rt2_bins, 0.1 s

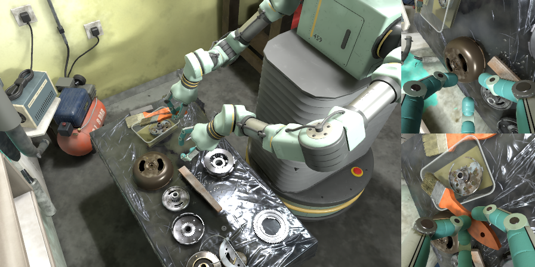R 523 -238 557, 35 -16 -92, -65 66 -37, 9, tips 0 -4 141, 17 4 145, -16 3 145. L 570 -63 570, 45 -42 -79, -82 15 -55, 34, tips 0 25 147, 21 -12 147, -22 -13 146. Camera 832 530 1454, -30 -55 -78, -86 50 -3

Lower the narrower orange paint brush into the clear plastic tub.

0 129 128 120 128 128 128 255 128 128 128 128 128 128 128 128 128 128 128 128 128 128 128 195 128 128 128 128 128 128 128 128 128
